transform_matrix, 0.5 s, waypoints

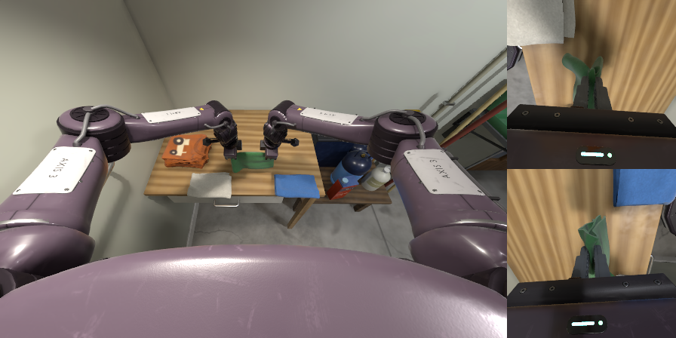R 591 -68 609, 27 3 -96, -96 1 -27, 8. L 594 90 607, 26 -4 -96, 96 0 26, 8. Base. Head 0 58. Camera 119 1 1235, 53 0 -85, 0 -100 0
right matrix: 0.002 -0.964 0.266 0.591 -0.999 0.007 0.033 -0.068 -0.034 -0.266 -0.963 0.609; gripper: 0.008
left matrix: 0.014 0.965 0.263 0.594 0.999 -0.004 -0.038 0.090 -0.036 0.263 -0.964 0.607; gripper: 0.008
base: 0.000 0.000 0.000
head: 0.000 1.012

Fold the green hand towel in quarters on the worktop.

right matrix: -0.001 -0.965 0.261 0.597 -0.999 0.010 0.033 -0.069 -0.034 -0.261 -0.965 0.606; gripper: 0.004
left matrix: 0.015 0.966 0.258 0.599 0.999 -0.006 -0.037 0.089 -0.034 0.258 -0.965 0.604; gripper: 0.005
base: -0.002 0.000 0.001
